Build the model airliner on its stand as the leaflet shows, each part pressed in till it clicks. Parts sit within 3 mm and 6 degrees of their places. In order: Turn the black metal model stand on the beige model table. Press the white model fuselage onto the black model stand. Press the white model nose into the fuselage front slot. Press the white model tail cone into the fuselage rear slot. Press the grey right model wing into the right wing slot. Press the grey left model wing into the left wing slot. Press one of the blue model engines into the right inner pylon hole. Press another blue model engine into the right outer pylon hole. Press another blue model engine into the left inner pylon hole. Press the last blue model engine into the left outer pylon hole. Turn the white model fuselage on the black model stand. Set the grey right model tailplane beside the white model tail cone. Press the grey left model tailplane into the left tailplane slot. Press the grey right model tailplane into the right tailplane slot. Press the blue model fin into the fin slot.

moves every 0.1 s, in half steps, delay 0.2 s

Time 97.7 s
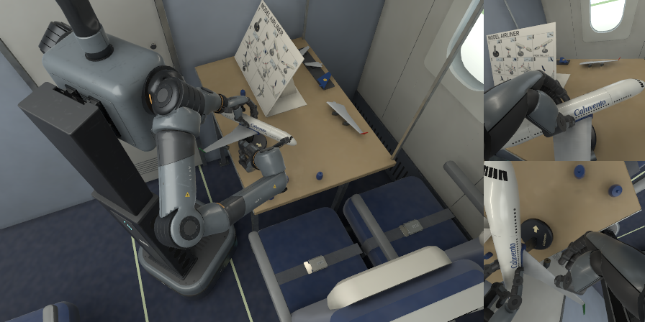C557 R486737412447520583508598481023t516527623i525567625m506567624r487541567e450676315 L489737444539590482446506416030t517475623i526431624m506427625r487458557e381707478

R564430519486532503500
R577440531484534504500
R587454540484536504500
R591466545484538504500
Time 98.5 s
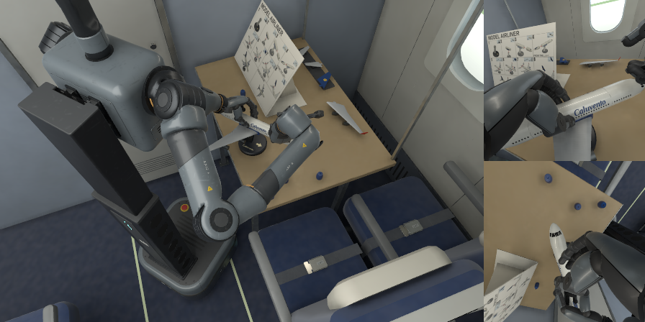C557 R521717427491539592489591460024t516527623i525567625m506567624r487541567e476678321 L490737444539590482446506416030t517475623i526431624m506427625r487458557e381707478

R591506556484536502500
R590512559484536504500e589498569
R588518559484536504500e581500577
R586526560484536502500e573502582
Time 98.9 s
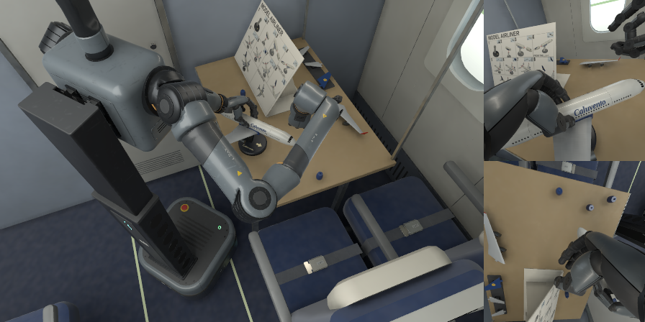C557 R541718439515549586476586455024t516527623i525567625m506567624r487541567e497677334 L490737444539590482446506416030t517475623i526431624m506427625r486457556e381707478

R586532560484536502500
R583540559484534502500
R579548558485534501500
R574558556485534501500
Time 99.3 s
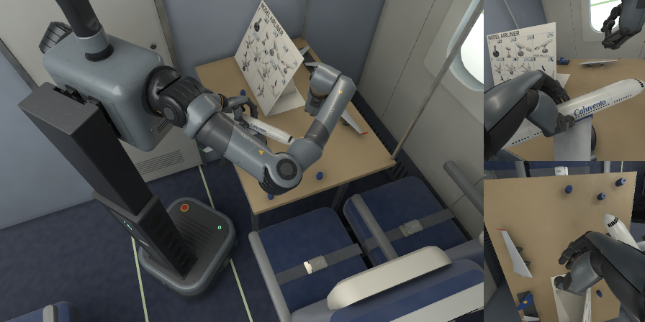C557 R562726453537560571461579453024t516527623i525567625m506567624r487541567e512678354 L490737444539590482446506416030t517475623i526431624m506427625r486457556e381707478

R568568552486534503500
R558578547486530503500
R549588542487528500500
R535584532489524500500
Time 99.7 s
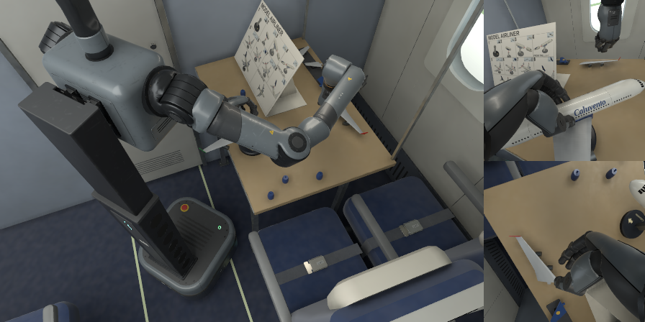C557 R576738462549567556449574456024t516527623i525567625m506567624r487541567e517682376 L490737444539590482446506416030t517475623i526431624m506427625r486457556e381707478

R519576523492520501500
R509562514494514502500
R505552507496510501500
R501536502496506501500
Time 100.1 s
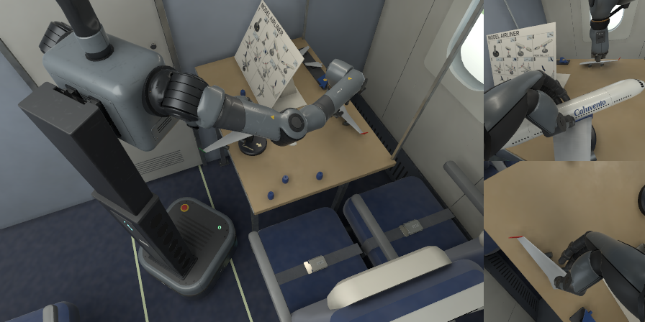C557 R582754467557570543442571459024t516527623i525567625m506567624r487541567e516684393 L490737444539590482446506416030t517475623i526431624m506427625r486457556e381707478

R499518503
hold
hold
hold
